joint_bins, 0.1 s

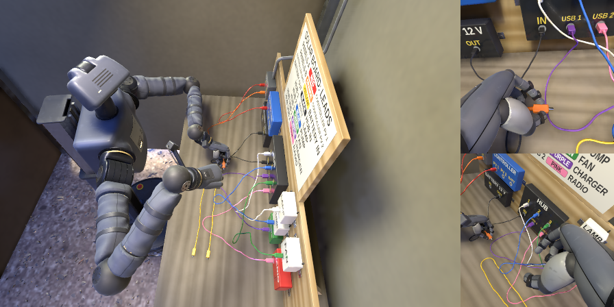R joints 142 84 -101 122 -68 82 -146, 387 -287 362, -7 25 -97, 96 26 0, 24, tips 15 20 125, 15 74 125, 7 43 74, -10 40 66, -21 39 60. L joints 70 23 -90 117 -154 77 -61, 482 -63 71, 8 -49 -87, -98 -18 1, 1, tips 15 -35 123, 21 -58 124, 6 -45 62, -10 -43 56, -22 -42 51. Torso joints 639. Base. Camera 365 -692 1116, 13 55 -83, 99 -16 5

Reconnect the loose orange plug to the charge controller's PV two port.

128 128 128 128 128 128 128 62 128 128 128 128 128 128 128 128 128 128 128 128 128 128 128 135 132 137 135 138 144 135 0 130 125 126 129 131 126 128 128 128 128 128 128 128 128 128 128 128 128 128
